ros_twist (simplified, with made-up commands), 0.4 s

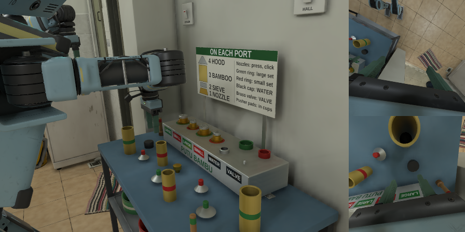R 512 -45 91, 0 -1 -100, 25 97 0, 56. L 362 300 346, 0 1 -100, 0 100 1, 110. Base. Camera -90 -898 463, 61 73 -30, 75 -66 -7

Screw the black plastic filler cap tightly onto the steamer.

right_twist: {linear: {x: -0.017, y: 0.061, z: -0.062}, angular: {x: 0.00, y: 0.00, z: 0.00}}
right_gripper: {position: 0.056}
left_twist: {linear: {x: 0.000, y: 0.000, z: 0.000}, angular: {x: 0.00, y: 0.00, z: 0.00}}
left_gripper: {position: 0.110}
cmd_vel: {linear: {x: 0.000, y: 0.000}, angular: {z: 0.000}}
